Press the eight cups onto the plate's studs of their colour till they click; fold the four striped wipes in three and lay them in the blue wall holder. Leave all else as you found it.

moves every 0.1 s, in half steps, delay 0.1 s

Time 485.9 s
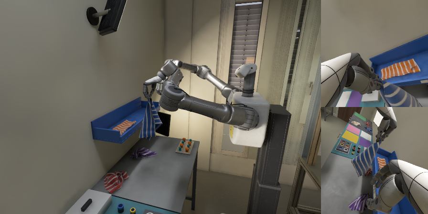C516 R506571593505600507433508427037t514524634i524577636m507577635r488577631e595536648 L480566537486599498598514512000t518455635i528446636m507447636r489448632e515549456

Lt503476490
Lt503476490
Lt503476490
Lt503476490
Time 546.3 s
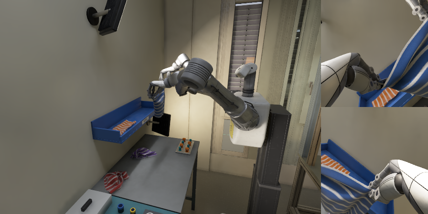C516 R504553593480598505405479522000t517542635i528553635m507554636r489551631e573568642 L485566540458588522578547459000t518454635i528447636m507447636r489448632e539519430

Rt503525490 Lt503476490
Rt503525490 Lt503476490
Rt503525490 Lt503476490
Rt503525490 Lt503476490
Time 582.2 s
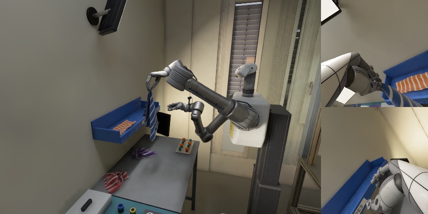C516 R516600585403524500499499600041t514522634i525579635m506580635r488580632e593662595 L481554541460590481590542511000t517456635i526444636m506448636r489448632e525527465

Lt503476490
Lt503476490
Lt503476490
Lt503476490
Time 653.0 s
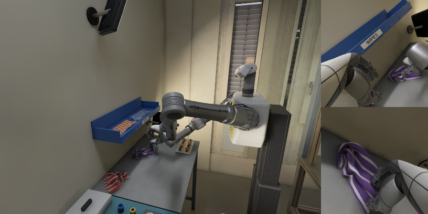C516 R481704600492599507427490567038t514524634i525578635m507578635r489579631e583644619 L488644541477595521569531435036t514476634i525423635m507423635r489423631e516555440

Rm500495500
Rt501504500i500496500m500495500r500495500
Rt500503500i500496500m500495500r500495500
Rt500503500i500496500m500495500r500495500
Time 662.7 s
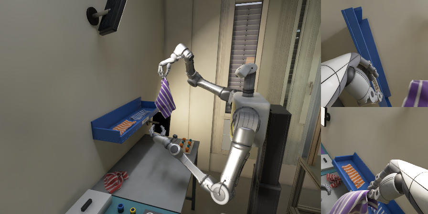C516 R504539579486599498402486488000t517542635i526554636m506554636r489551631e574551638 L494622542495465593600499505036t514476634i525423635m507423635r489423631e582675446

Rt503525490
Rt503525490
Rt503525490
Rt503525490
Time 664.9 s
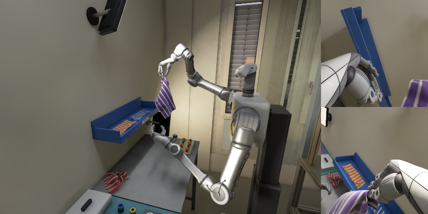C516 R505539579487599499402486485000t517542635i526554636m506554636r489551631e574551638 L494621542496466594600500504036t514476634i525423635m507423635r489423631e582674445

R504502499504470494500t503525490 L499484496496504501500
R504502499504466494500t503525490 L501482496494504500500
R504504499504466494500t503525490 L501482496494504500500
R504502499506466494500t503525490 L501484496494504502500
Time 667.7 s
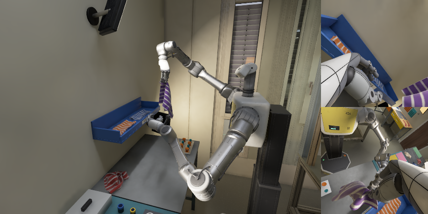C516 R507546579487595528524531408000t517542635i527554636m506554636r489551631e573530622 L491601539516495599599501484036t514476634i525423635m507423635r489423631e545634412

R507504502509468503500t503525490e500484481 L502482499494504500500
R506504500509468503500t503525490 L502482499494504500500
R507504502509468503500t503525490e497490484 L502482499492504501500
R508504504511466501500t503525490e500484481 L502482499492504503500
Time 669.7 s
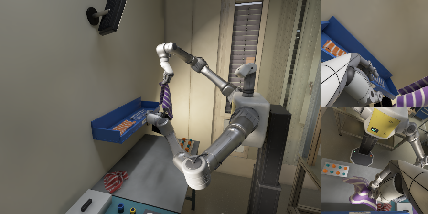C516 R507549580467589531565546439000t517543635i527554636m506554636r489551631e577519616 L491594538522505597597500478036t514476634i525423635m507423635r489423631e538613405

R504498501t503525490
R504498501500498500500t503525490
Rt503525490
Rt503525490
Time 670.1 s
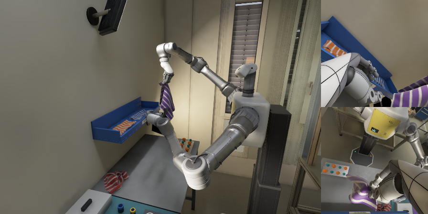C516 R507549580467589531566545440000t517543635i527554636m506554636r489551631e577519616 L491594538522505597597500478036t514476634i525423635m507423635r489423631e538614405

Rt503525490
Rt503525490
Rt503525490
Rt503525490
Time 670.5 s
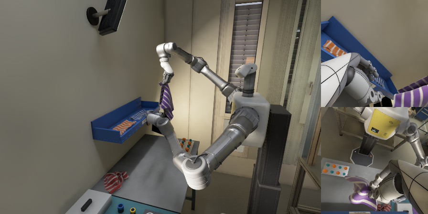C516 R507549580467589531566545440000t517543635i527554636m506554636r489551631e577520616 L491594538522505597597500478036t514476634i525423635m507423635r489423631e538614405

Rt503525490
Rt503525490
Rt503525490
Rt503525490
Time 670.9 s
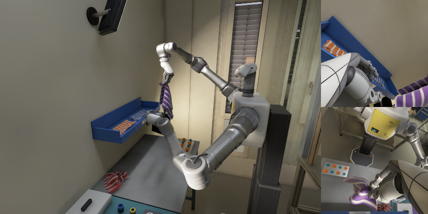C516 R507549580467589531566545440000t517543635i527554636m506554636r489551631e577520616 L491594538522505597597500478036t514476634i525423635m507423635r489423631e538614405

Rt503525490
Rt503525490
Rt503525490
Rt503525490
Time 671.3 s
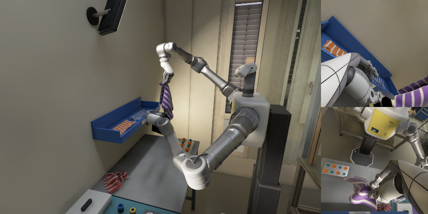C516 R507549580467589531566545440000t517543635i527554636m506554636r489551631e577520616 L491594538522505597597500478036t514476634i525423635m507423635r489423631e538614405

Rt503525490
Rt503525490
Rt503525490
Rt503525490
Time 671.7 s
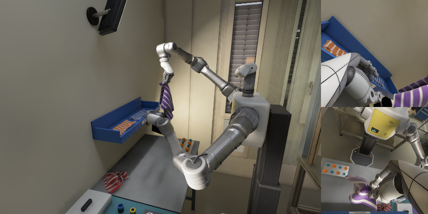C516 R507549580467589531566545440000t517543635i527554636m506554636r489551631e577520616 L491594538522505597597500478036t514476634i525423635m507423635r489423631e538614405

Rt503525490
Rt503525490
Rt503525490
Rt503525490
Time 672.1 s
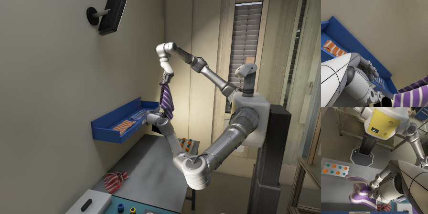C516 R507549580467589531566545440000t517543635i527554636m506554636r489551631e577520616 L491594538522505597597500478036t514476634i525423635m507423635r489423631e538614405

Rt503525490
Rt503525490
Rt503525490
Rt503525490
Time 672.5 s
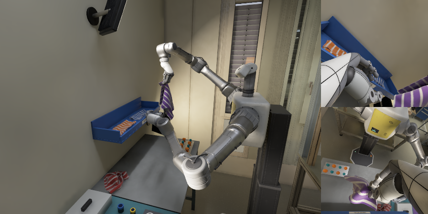C516 R507549580467589531566545440000t517543635i527554636m506554636r489551631e577520616 L491594538522505597597500478036t514476634i525423635m507423635r489423631e538614405

Rt503525490
Rt503525490
Rt503525490
Rt503525490
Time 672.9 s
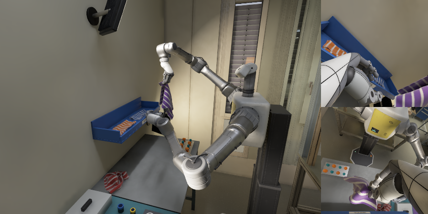C516 R507549580467589531566545440000t517543635i527554636m506554636r489551631e577520616 L491594538522505597597500478036t514476634i525423635m507423635r489423631e538614405

Rt503525490
Rt503525490
Rt503525490
Rt503525490 L503498503t500499500i500501500m500501500r500501500
Rt503525490 L500496513500506500500r500503500
Rt503525490 L499492528500514500500t500493499i499504499m500502499
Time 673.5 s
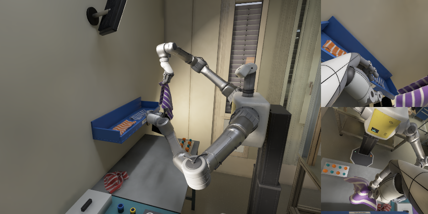C516 R507549580467589531566545440000t517543635i527554636m506554636r489551631e577520616 L491594538523505597597500477036t514475634i525424635m507423635r489423631e538614405

Rt503525490 L494490546500522500500t500498500i500502500m500502500
Rt503525490 L490488560500528500500t500496500i500502500m500502500
Rt503525490 L489486567498532501500t500502500i500499500m500500501
Rt503525490 L491484568498532501500t500498500i500501500m500501500
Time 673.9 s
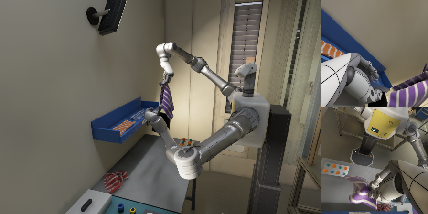C516 R507549580466589531566546440000t517543635i527554636m506554636r489551631e577520616 L490593548539504592592500461029t515471634i525426635m507425635r489426631e530606411

Rt503525490 L490484566498532501500t500501500i500500501
Rt503525490 L490484566498532501500
Rt503525490 L493484568499530503500
Rt503525490 L496486569499530503500i500500499e461452597
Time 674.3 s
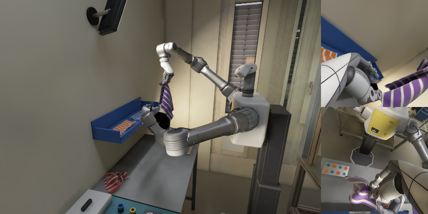C516 R507549580466589531566546440000t517543635i527554636m506554636r489551631e577519616 L488590561560505580580500440030t515472634i525426636m507426635r489426631e519590425

Rt503525490 L507490565498522501500e470476586
Rt503525490 L521492558e484494558
Rt503525490 L531494549500502500500
Rt503525490 L533494542
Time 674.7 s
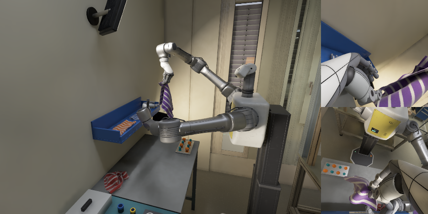C516 R507549580467589531566545440000t517543635i527554636m506554636r489551631e577520615 L490588574570505572572500430030t515472634i525426635m507426635r489426631e513584441

Rt503525490 L529498537
Rt503525490 L524498534
Rt503525490 L518498528
Rt503525490 L516498524
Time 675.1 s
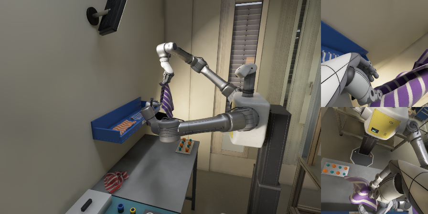C516 R507549580466589531566545440000t517543635i527554636m506554636r489551631e577520616 L495588581570505571571500430030t515472634i525426635m507426635r489426631e512586446

Rt503525490 L514498516
Rt503525490 L512498511
Rt503525490 L508498506
Rt503525490
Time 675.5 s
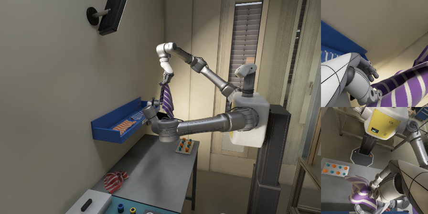C516 R507549580467589531566545440000t517543635i527554636m506554636r489551631e577520616 L497588584570505572572500430030t515472634i525426635m507426635r489426631e512587449

Rt503525490
Rt503525490
Rt503525490
Rt503525490
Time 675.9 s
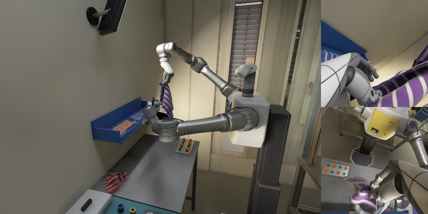C516 R507549580467589531566545440000t517543635i527554636m506554636r489551631e577520616 L497588585570505572572500430030t515472634i525426635m507426635r489426631e512587449

Rt503525490
Rt503525490 L504498499
Rt503525490
Rt503525490
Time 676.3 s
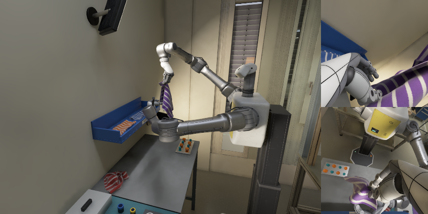C516 R507549580467589531566545440000t517543635i527554636m506554636r489551631e577520616 L497588584570505572572500430030t515472634i525426635m507426635r489426631e512587449

Rt503525490
Rt503525490
Rt503525490
Rt503525490
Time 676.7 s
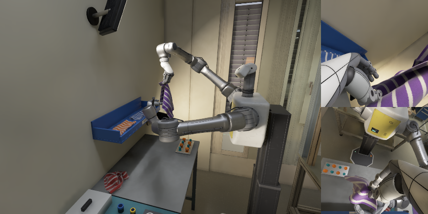C516 R507549580467589531566545440000t517543635i527554636m506554636r489551631e577520616 L497588584570505572572500430030t515472634i525426635m507426635r489426631e512587449

Rt503525490
Rt503525490
Rt503525490
Rt503525490
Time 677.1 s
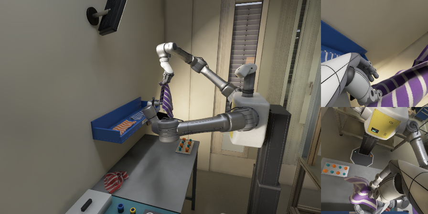C516 R507549580467589531566545440000t517543635i527554636m506554636r489551631e577520616 L497588584570505572572500430030t515472634i525426635m507426635r489426631e512587449

Rt503525490
Rt503525490
Rt503525490
Rt503525490
Rt503525490
Rt503525490
Rt503525490
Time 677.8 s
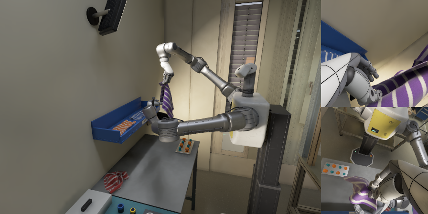C516 R507549580467589531566545440000t517543635i527554636m506554636r489551631e577520616 L497588584570505572572500430030t515472634i525426635m507426635r489426631e512587449

Rt503525490
Rt503525490
Rt503525490
Rt503525490
Rt503525490
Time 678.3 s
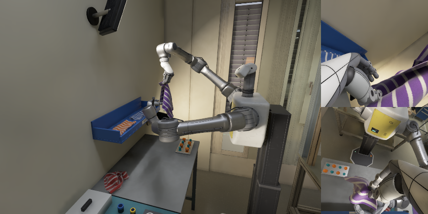C516 R507549580467589531566545440000t517543635i527554636m506554636r489551631e577520616 L497588584570505572572500430030t515472634i525426635m507426635r489426631e512587449

Rt503525490
Rt503525490
Rt503525490
Rt503525490 Lt500499500m500502500r500502500
Rt503525490 Lt501496500i500504500m500505500r500505500
Rt503525490 Lm500505500r500505500
Rt503525490 Li500504500m500505500r500505500
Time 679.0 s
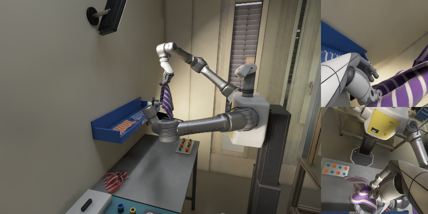C516 R507549580467589531566545440000t517543635i527554636m506554636r489551631e577520616 L497588584570505572572500430027t515471634i525427635m507428635r489428631e512587449

Rt503525490 Lt500497500i500504500m500505500r500505500
Rt503525490 Li500504500m500505500r500505500
Rt503525490 Lt500497500i500504500m500505500r500505500
Rt503525490 Lt500497500i500504500m500505500r500505500
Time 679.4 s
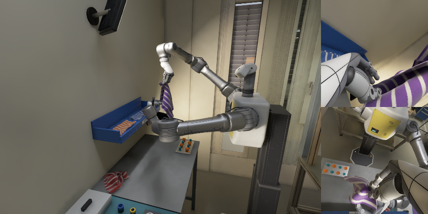C516 R507549580467589531566545440000t517543635i527554636m506554636r489551631e577520616 L497588584570505572572500430017t516467634i525433635m506435635r489434631e512587449

Rt503525490 Lt501497500i500504500m500505500r500505500
Rt503525490 Lt501497500i500504500m500505500r500505500
Rt503525490 Lt501497500i500504500m500505500r500506500
Rt503525490 Lt501497500i500504500r500504500
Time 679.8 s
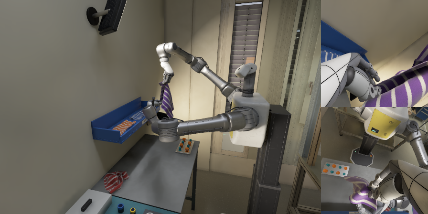C516 R507549580467589531566545440000t517543635i527554636m506554636r489551631e577520616 L497588584570505572572500430008t516464634i525438635m506441636r489441632e512587449

Rt503525490 Lt501497500i500505500
Rt503525490 Lt501497501i500505500m500503500r500502500
Rt503525490 Lt501497501i500505500m500505500r500504500
Rt503525490 Lt501495500i500505499
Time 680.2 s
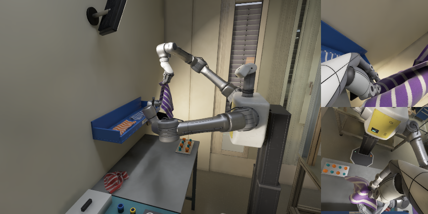C516 R507549580467589531566545440000t517543635i527554636m506554636r489551631e577520616 L497588584570505572572500430000t517460634i525443636m507445636r489445632e512587449

Rt503525490 Lt501493500i499505499
Rt503525490 Lt501493498i499503499m500504498
Rt503525490 Lt502484495i498508497m499507496
Rt503525490 Lt503476491i497513495m499509495
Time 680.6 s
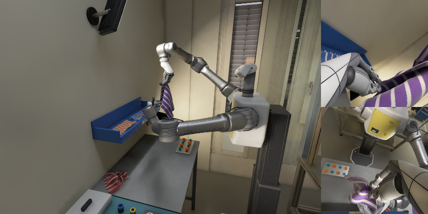C516 R507549580467589531566545440000t517543635i527554636m506554636r489551631e577520616 L497588584570505572572500430000t517460636i525445636m507445637r489449632e512587449

Rt503525490 Lt503472490i497513495m499510495
Rt503525490 Lt503473489i496512495
Rt503525490 Lt503473489
Rt503525490 Lt503474490
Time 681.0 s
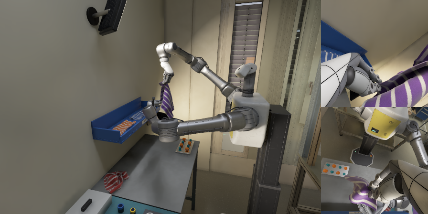C516 R507549580467589531566545440000t517543635i527554636m506554636r489551631e577520616 L497588584570505572572500430000t517459635i527448635m507446637r489449632e512587449

Rt503525490 Lt503474490
Rt503525490 Lt503474490
Rt503525490 Lt503474490
Rt503525490 Lt503474490
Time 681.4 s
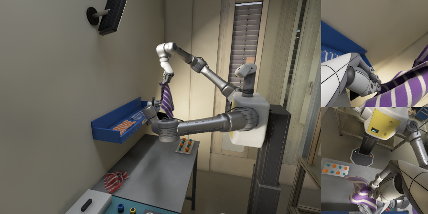C516 R507549580467589531566545440000t517543635i527554636m506554636r489551631e577520616 L497588584570505572572500430000t517459635i525447635m507447637r489449632e512587449

Rt503525490 Lt503474490
Rt503525490 Lt503474490
Rt503525490 Lt503474490
Rt503525490 Lt503474490
R504496501500502500500t503525490 L503496497498498501500t503474490
R506494504496506499500t503525490 L502492493496492501500t503474490
R507492508493510498500t503525490 L503486489495484504500t503474490
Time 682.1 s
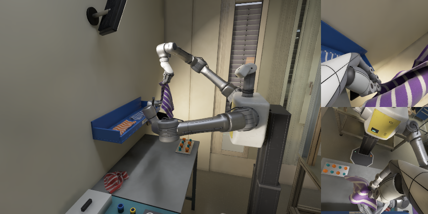C516 R507549580467589531565545440000t517543635i527554636m506554636r489551631e577520616 L497588584569505572572500431000t517459635i525447635m507447637r489449632e512587448

R510490511489516497500t503525490 L503482482491476505500t503474489
R510490511487518498500t503525490 L503478478489472506500t503474489
R509490514485518499500t503525490 L503476476489470506500t503474489
R509492514484518497500t503525490 L503478478489470506500t503474490
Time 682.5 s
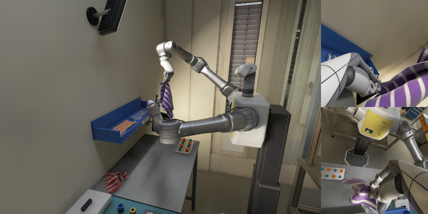C516 R508547582471592528559540430000t517543635i527554636m506554636r489551631e578520618 L496585581557512581582499442000t517459635i525447635m507447637r489449632e513585442

R507492515486520496500t503525490 L502478480489470506500t503474490e507504477
R504494513486520496500t503525490e506502511 L502478480491470505500t503474489
R504496513487520498500t503525490 L504480480489470506500t503474489
R506496511485518499500t503525490 L502476480488472508500t503474489
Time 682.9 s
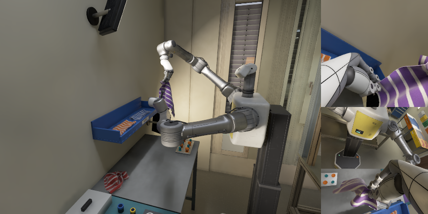C516 R509546585477595522550531419000t517543635i527554636m506554636r489551631e580521622 L495582577538520590592498462000t517459635i524447635m507447637r489449632e515586436

R508498510484518497500t503525490 L502478480485480511500t503474490
R506498511484520497500t503525490 L501476483481488513500t503474490
R503500509487520498500t503525490 L499476484477496514500t503474490
R503500508487520498500t503525490 L498474482474502517500t503474490
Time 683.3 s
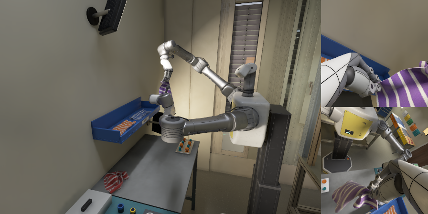C516 R510546586481597514538521410000t517543635i527554636m506554636r489551631e582522626 L494578573522532592597502476000t517459635i524447635m507447637r489449632e515577434

R503500508486518496500t503525490 L498474482472504518500t503474490
R503502508484518497500t503525490 L498474482472504518500t503474490
R502502506485520499500t503525490 L498474482472502518500t503474490
R502504506485520499500t503525490 L498474482472502518500t503474490
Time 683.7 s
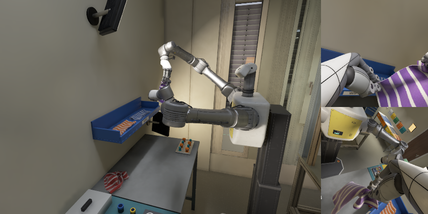C516 R510546588485599507526511404000t517543635i527554636m506554636r489551631e585524631 L492574569519550584596509474000t517459635i524447635m507447637r489449632e518559432

R502504506486518496500t503525490e509508514 L501476483472502518500t503474490
R499506504486518496500t503525490 L500476481472502518500t503474490
R499504503485520499500t503525490e503522522 L500476481472504518500t503474490
R498506501485520499500t503525490 L498476482472504518500t503474490
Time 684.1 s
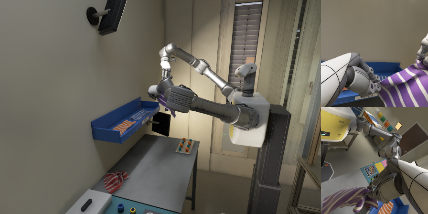C516 R509547589488599499512500401000t517543635i527554636m506554636r489551631e588525635 L491570565512567573594515470000t517459635i524447635m507447636r489449632e523543432

R499508503485518499500t503525490 L499476485474502517500t503474490
R499508503485518499500t503525490e503524522 L499476485472502518500t503474490
R497508499486520496500t503525490e499534523 L499476484472502518500t503474490
R497508499486520496500t503525490e499534523 L499476484472502518500t503474490
